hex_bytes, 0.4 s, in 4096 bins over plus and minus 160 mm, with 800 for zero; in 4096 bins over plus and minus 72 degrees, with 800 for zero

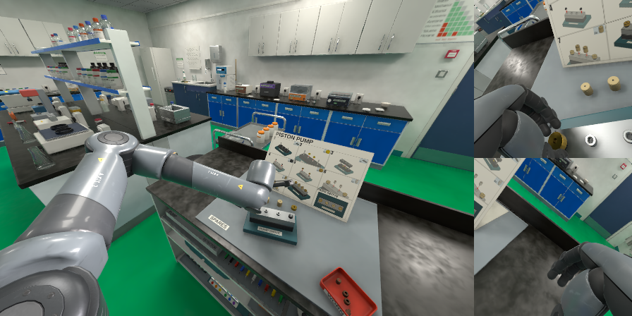R 555 360 146, -1 100 0, 59 0 80, 56, tips 17 11 124, 27 83 125, 6 83 124, -16 83 121. L 70 468 428, 3 99 -10, 17 -11 -98, 28, tips 17 -25 123, 26 -69 125, 6 -69 124, -13 -40 67. Base. Camera 581, 0 52 85, 100 0 0

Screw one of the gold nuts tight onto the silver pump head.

7FF8007FA8008008006B68008008008008008008008008008008008007E77EC8357FC885302D218047C68007ED8627FE800854800800800800800800800
